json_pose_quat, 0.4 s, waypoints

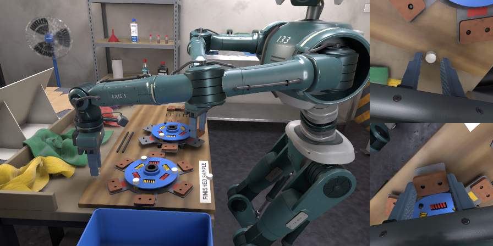R 356 54 77, 0 0 -100, 49 87 0, 48. L 640 257 46, 0 0 -100, -17 98 0, 29. Base. Camera 366 847 455, 4 -91 -40, -100 -5 2
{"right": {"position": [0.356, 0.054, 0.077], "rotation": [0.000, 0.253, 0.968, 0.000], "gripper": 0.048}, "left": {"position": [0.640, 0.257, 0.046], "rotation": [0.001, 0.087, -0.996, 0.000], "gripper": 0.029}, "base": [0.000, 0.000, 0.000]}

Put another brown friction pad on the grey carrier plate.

{"right": {"position": [0.357, 0.054, 0.055], "rotation": [-0.001, 0.251, 0.968, 0.001], "gripper": 0.037}, "left": {"position": [0.641, 0.257, 0.045], "rotation": [-0.003, 0.087, -0.996, -0.002]}}
